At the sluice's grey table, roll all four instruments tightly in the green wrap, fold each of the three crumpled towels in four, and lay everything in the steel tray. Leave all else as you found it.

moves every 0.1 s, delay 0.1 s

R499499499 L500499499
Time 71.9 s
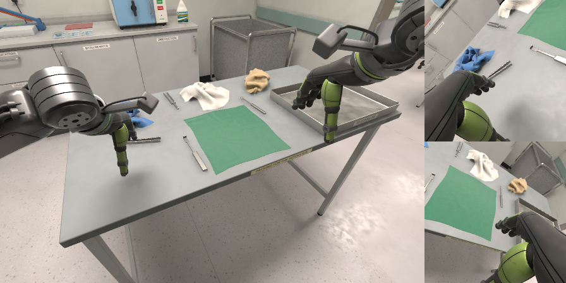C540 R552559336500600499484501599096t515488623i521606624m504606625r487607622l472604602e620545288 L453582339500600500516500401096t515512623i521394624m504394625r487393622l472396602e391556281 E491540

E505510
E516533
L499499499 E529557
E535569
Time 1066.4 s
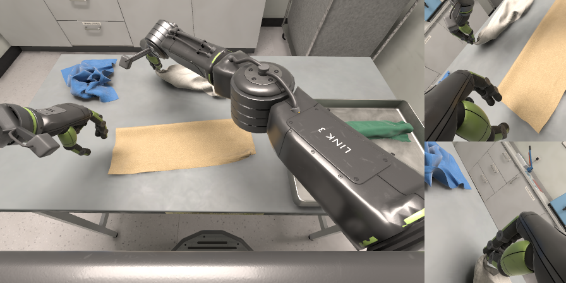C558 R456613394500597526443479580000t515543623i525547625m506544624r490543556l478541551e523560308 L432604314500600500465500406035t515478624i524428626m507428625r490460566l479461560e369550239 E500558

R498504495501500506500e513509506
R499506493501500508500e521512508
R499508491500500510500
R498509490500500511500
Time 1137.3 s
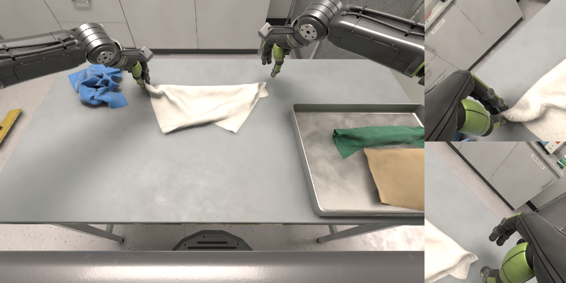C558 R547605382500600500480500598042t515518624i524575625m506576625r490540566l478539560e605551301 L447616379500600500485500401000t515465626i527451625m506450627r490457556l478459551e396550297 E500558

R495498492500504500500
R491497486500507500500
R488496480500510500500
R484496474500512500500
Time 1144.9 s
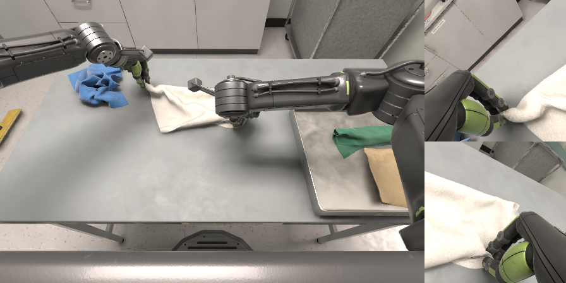C558 R522623344500600501551499586000t518532623i523545624m505543623r490542556l478542551e585562311 L447616379500600500485500401000t515465626i527451625m506450627r490457556l478459551e396550298 E500558

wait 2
R501497498
R501492498
R501489499e500492501
R501488499
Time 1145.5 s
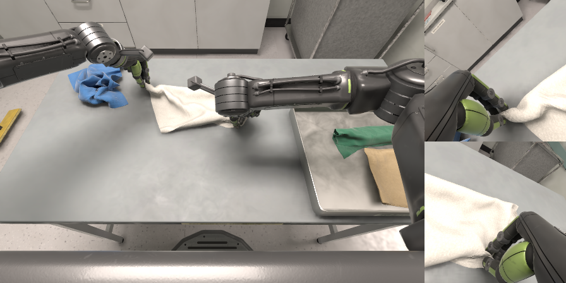C558 R522622344500600500551499586000t518532623i523546624m505543623r490543556l478542551e585561311 L447616379500600500486500401000t515465626i527451625m506450627r490457556l478459551e396550297 E500558

R500487499
R500487499
R501487499
R501488499
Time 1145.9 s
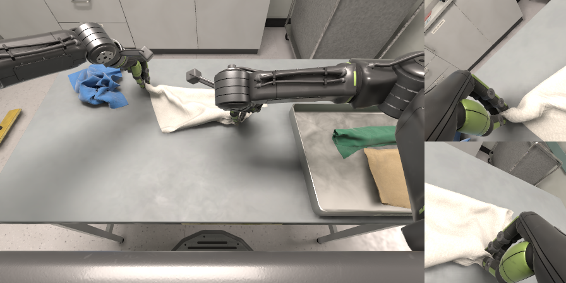C558 R522617344500600501551499586000t518532623i523546624m505543623r490543556l478542551e585558311 L447616379500600500485500401000t515465626i527451625m506450627r490457556l478459551e396550297 E500558

R501492499
hold
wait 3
R501500499
hold
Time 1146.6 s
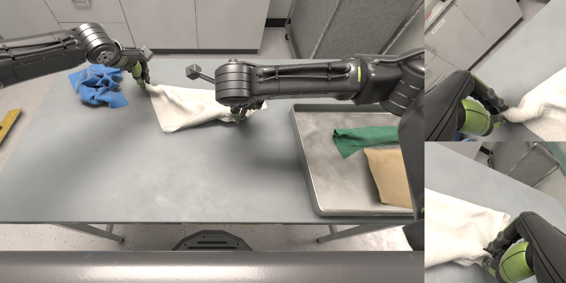C558 R522614344500600501551499586000t518532623i523546624m505543623r490543556l478542551e585557311 L447616379500600500486500401000t515465626i527451625m506450627r490457556l478459551e396550297 E500558

hold
hold
R501496499500499500500 L501495497
R502491499500498500500 L501490495
R503484498500497500500 L500482492
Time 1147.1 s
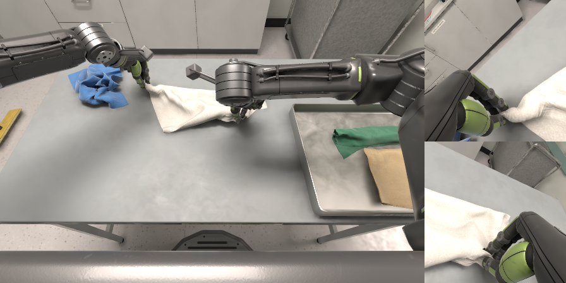C558 R522614344501600501550499587000t518532623i523546624m505543623r490543556l478542551e585557311 L447615378500600500485500401000t515465626i527451625m506450627r490457556l478459551e396549297 E500558

R503477498500496500500 L501476489
R503471497500495501500 L500470487
R504469497500494501500e511480497 L501466486
R505467497500493500500 L501466484
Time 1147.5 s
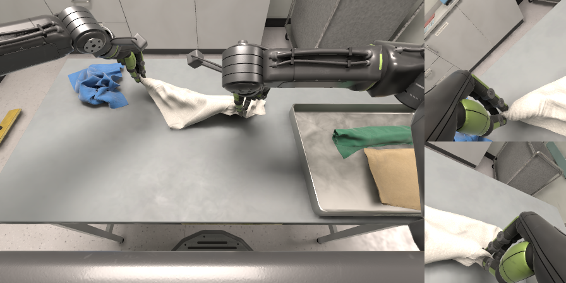C558 R523604343500600500544500590000t518532623i523546624m505543623r490543556l478542551e588552311 L447604374500600500486500401000t515465626i527451625m506450627r490457556l478459551e392546294 E500558

R505467496500493500500 L501465483
R504467494500493500500 L500465482
R504466493500494500500 L501464480e493486489
R505465490500494500500 L501465478e493485488
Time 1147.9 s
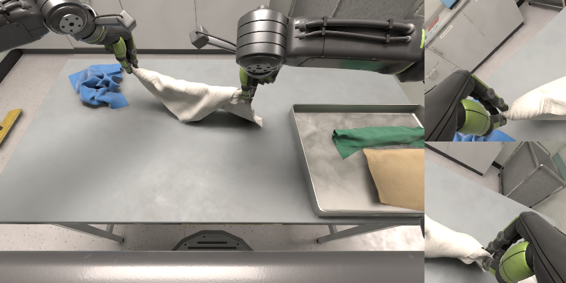C558 R525590342500600501534499594000t518532623i523546624m505543623r490543556l478542551e593545308 L447590367500600501486501401000t515465626i527451625m506450627r490457556l478459551e389540289 E500558

R505465489500493500500e510474491 L500465476e493486487
R504464488500493500500e509468489 L500464474
R504464487499494500500e509474489 L500465474
R504465487500494500500e508482490 L501465474
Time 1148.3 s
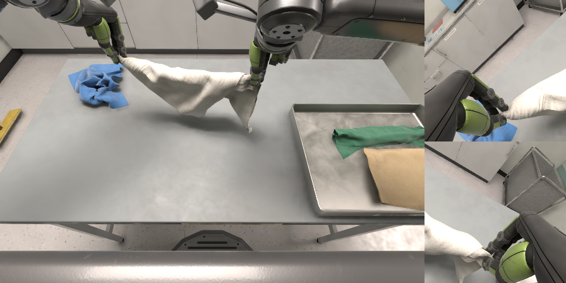C558 R527574338500600500525500597000t518532623i523546624m505543623r490543556l478542551e597533305 L446574357500600501486501401000t515465626i527451625m506450627r490457556l478459551e385534283 E500558

R505465488500493500500e508482489 L501465474
R505465487500493500500e509477486 L501464474
R504466486500493501500e508477485 L501466473
R504469485500493500500e507483487 L501469472
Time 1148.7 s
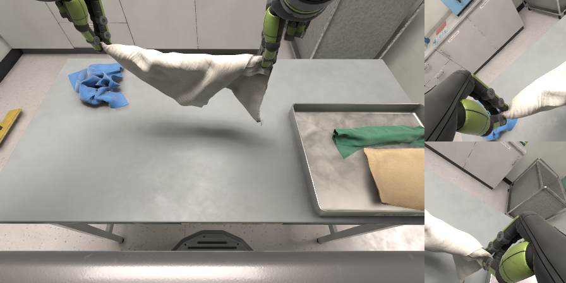C558 R529559333500600500515500599000t518532623i523545624m505543623r490543556l478542551e600524300 L447559346500600501486501401000t515465626i527451625m506450627r490457556l478459551e383529278 E500558

R505471484500493500500e507488489 L501471471
R505474482500493500500 L502474470
R504477481500493500500 L502477469
R504479480500493500500 L502479469
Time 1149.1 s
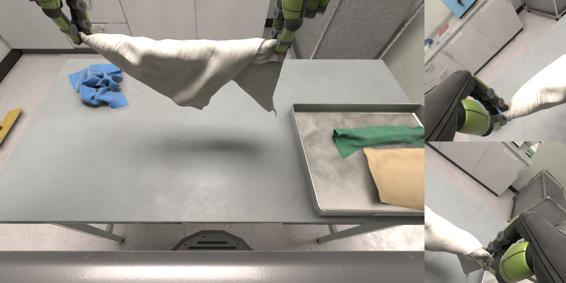C558 R530549327500600501506499600000t518532623i523545624m505543623r490543556l478542551e604518294 L447549335500600501486501401000t515465626i527451625m506450627r490457556l478459551e381525273 E500558

R504480480500493500500 L502479469
R503482482499494500500 L502482472
R503485485499495500500 L502485476
R502489489500496500500e504494492 L501489483
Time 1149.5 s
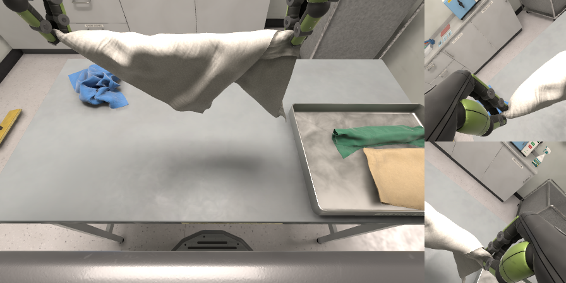C558 R531540318500600500495500600000t518532623i523545624m505543623r490543556l478542551e606515291 L448540321500600501486501401000t515465626i527451625m506450627r490457556l478459551e380523269 E500558

R502492493e504493491 L501492489
R501496496500499500500e502496495 L501496494
hold
hold
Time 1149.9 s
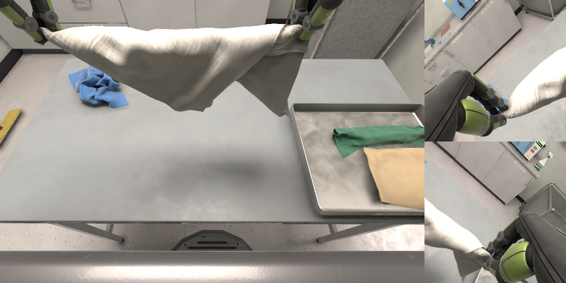C558 R532537316500600500492500600000t518532623i523545624m505543623r490543556l478542551e607513288 L448537317500600500486500401000t515465626i527451625m506450627r490457556l478459551e380522268 E500558

hold
hold
hold
R500495499 L503501499500500499500
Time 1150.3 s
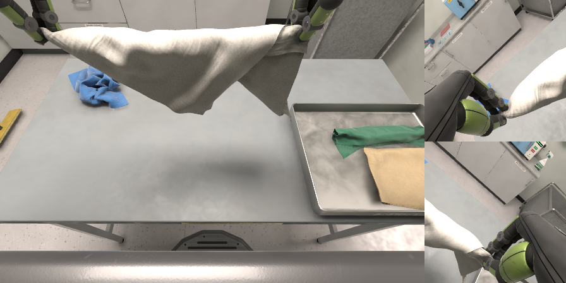C558 R532537316500600500492500600000t518532623i523545624m505543623r490543556l478542551e607513288 L448537317500600500486500401000t515465626i527451625m506450627r490457556l478459551e380521268 E500558

R499490499 L505504499500500497500
R497482500e495487495 L508508500500500493500
R495474500e493480491 L512512500500500490500
R493468500e489479493 L515516500500500488500
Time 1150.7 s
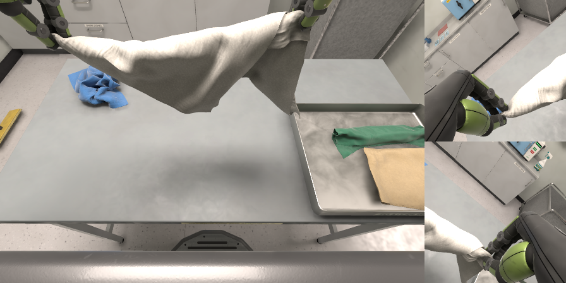C558 R530532316500600500492500600000t518532623i523545624m505543623r490543556l478542551e606510287 L451540317507600500486501401000t515465626i527451625m506450627r490457556l478459551e379523267 E500558

R492464501e486478492 L517518500500500486500
R492462501e485476489 L518519500500500486500
R492462501e484478491 L518520500500500486500
R491464501e483477489 L519519500500500485500
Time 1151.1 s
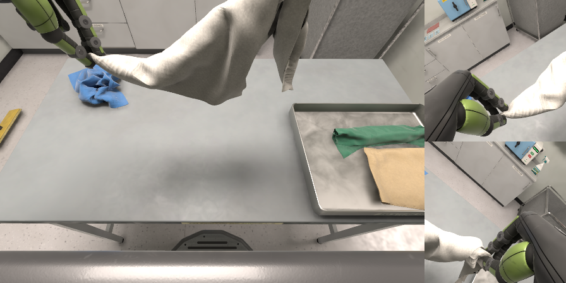C558 R527516317500600500492500600000t518532623i523545624m505543623r490543556l478542551e600500283 L459548318527596500486504401000t515465626i527451625m506450627r490457556l478459551e377529266 E500558

R490467501500499500500e482478489 L521518500500500485500t504465485
R489470501501499499500 L524517501500500485500
R488473502501500498500 L526516502500500485500
R486476502500500498500 L527514502500500485500e501506505
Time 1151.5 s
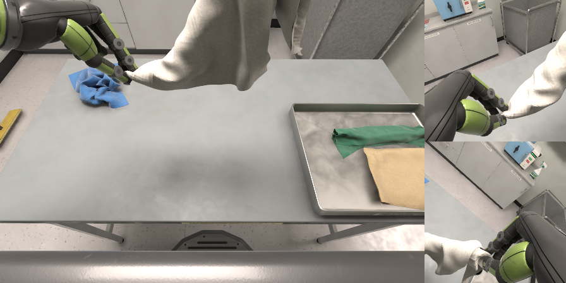C558 R522503318502600500491500600000t518532623i523545624m505543623r490543556l478542551e592491280 L469556319548588499487506401000t515465626i527451625m506450627r490457556l478459551e375535265 E500558

R485478502500500498500 L528514502500500486500e502504508
R485480502500500497500 L528513502501500486500
R486480501501500497500 L528513502501499486500
R487482501501500498500 L526511501500499487500
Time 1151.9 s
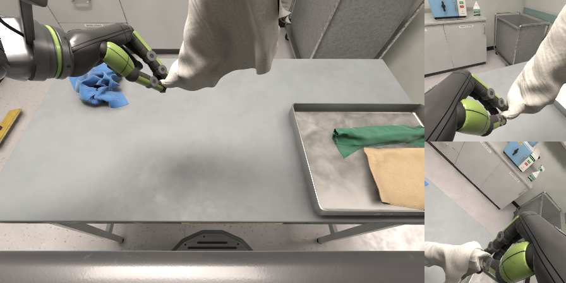C558 R515493320506600500492501600000t518532623i523545624m505543623r490543556l478542551e580485279 L482562320566576500489509401000t515465626i527451625m506450627r490457556l478459551e376537269 E500558

R490485501500500498500 L522510501500500489500
R494489501e485492494 L516507500500500492500
R496493500e492493493 L510504499500500495500
R499495498501500500500 L506501499
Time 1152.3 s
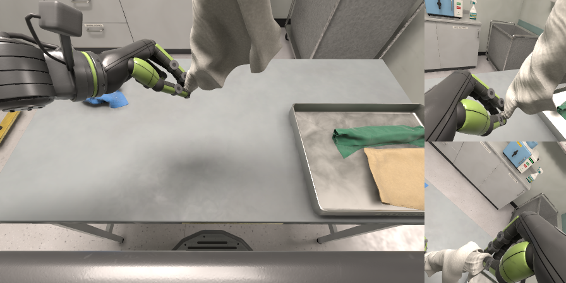C558 R511488321508600500492501600000t518532623i523546624m505543623r490543556l478542551e571482278 L490566320576565499490510401000t515465626i527451625m506450627r490457556l478459551e378542275 E500558

hold
hold
hold
hold
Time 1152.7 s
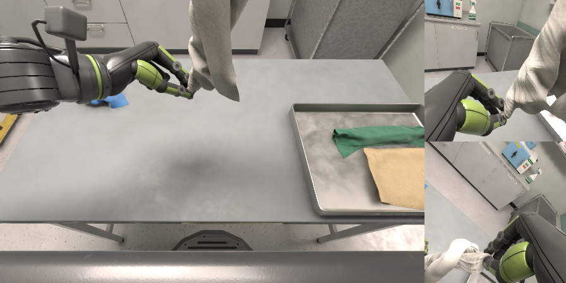C558 R510487321509600500492501600000t518532623i523546624m505543623r490543556l478542551e570481277 L491566321577564500491511401000t515465626i527451625m506450627r490457556l478459551e379542276 E500558

hold
hold
hold
hold
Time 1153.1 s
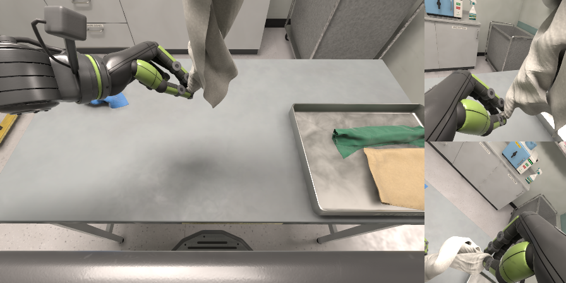C558 R510488321509600500492501600000t518532623i523546624m505543623r490543556l478542551e570481277 L491566321577564500491511401000t515465626i527451625m506450627r490457556l478459551e379542276 E500558

hold
hold
hold
Lt503468486i493511495m498514491r499500501
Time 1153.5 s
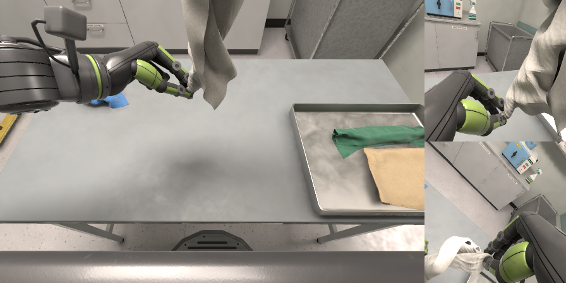C558 R510488321509600500492501600000t518532623i523546624m505543623r490543556l478542551e570481277 L491566321577564500491511401000t515465626i527451625m506450627r490457556l478459551e379542276 E500558

Lt502486494i496498499m500500496r500502503l500500502
Lt501508499i499483501m500481500r500504506l501502507
Lt501519499i500477500m499478499r500502508l501502505
Lt500524500i500480499m499476499r500501507l500501503
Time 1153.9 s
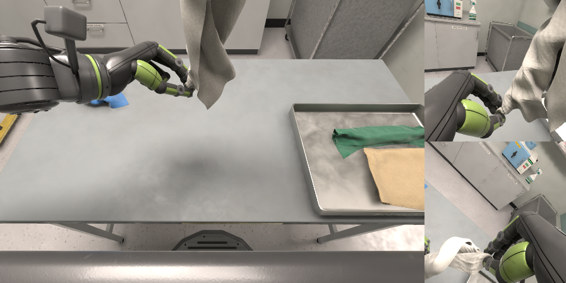C558 R510487321509600500492500600000t518532623i523546624m505543623r490543556l478542551e570481277 L491566321577564500491511401009t515465624i524442626m507440626r490460560l479460555e379542276 E500558

Lt499515500i499485499m499487499l500500502
Lt500505500i499493500m500495500
Li500497500r500500501
Lt500499500l500500502
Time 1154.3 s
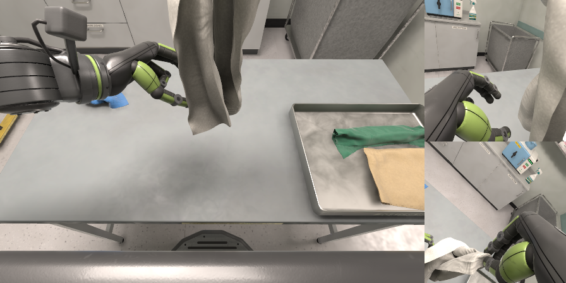C558 R510487321509600500492501600000t518532623i523546624m505543623r490543556l478542551e570481277 L491566321576564500491511401046t515484624i524423625m506423625r490460566l478460558e379542276 E500558

hold
hold
L500499499
L498499499
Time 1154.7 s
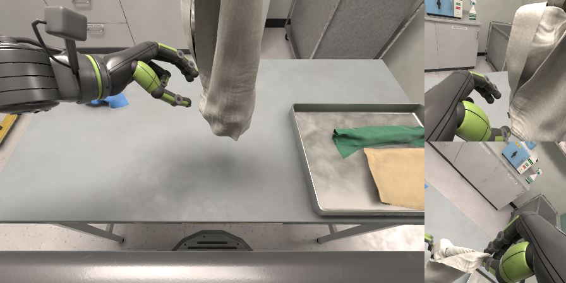C558 R510487321509600500492501600000t518532623i523546624m505543623r490543556l478542551e570481277 L491566321576564500491511401045t515484624i524423625m507423625r490460566l478460560e379542276 E500558

L496499499
L493500499
L490500499
L486500499
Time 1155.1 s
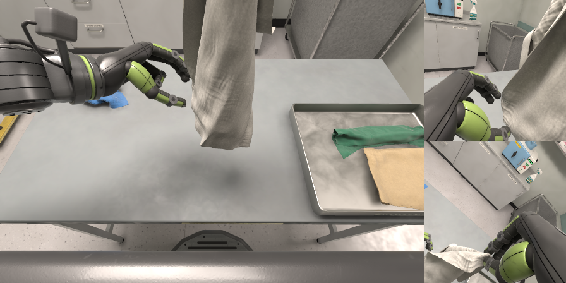C558 R510487321509600500492501600000t518532623i523546624m505543623r490543556l478542551e570481277 L488567321576564500491511401045t515483624i524423625m507423625r490460566l478460560e377543273 E500558

L482501499
L478501499
L475501499
L473502500
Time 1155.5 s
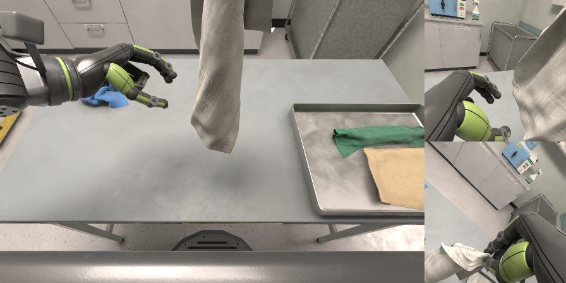C558 R510487321509600500492501600000t518532623i523546624m505543623r490543556l478542551e570481277 L479567321577564500491511401045t515483624i524423625m507423625r490460566l478460560e373545264 E500558

L473502500
L474502499
L477502499
L483501500
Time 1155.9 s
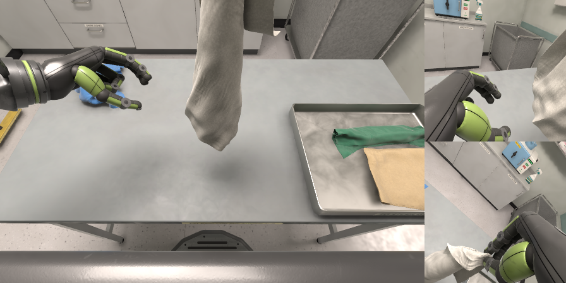C558 R510487321509600500492501600000t518532623i523546624m505543623r490543556l478542551e570481277 L467569321577564500491510401045t515483624i524423625m507423625r490460566l478460560e370548250 E500558

L492499500
hold
hold
hold
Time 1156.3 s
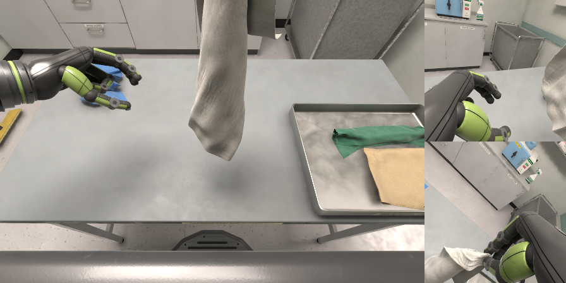C558 R511487321509600500492500600000t518532623i523546624m505543623r490543556l478542551e570481277 L464569321577564500491511401045t515483624i524423625m507423625r490460566l478460560e369549245 E500558

hold
hold
L502500500
hold
